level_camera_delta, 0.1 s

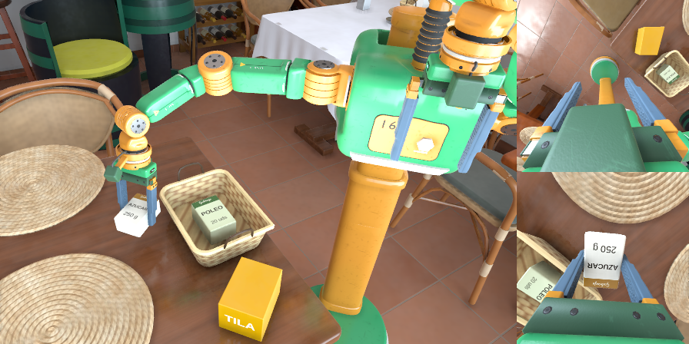R -243 634 627, -6 99 -15, -94 0 33, 59. L 254 311 440, 0 100 0, -97 0 25, 80. Camera 724, 3 62 78, 100 -4 0

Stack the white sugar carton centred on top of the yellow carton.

R509455494500500500497 L500500500500500500500
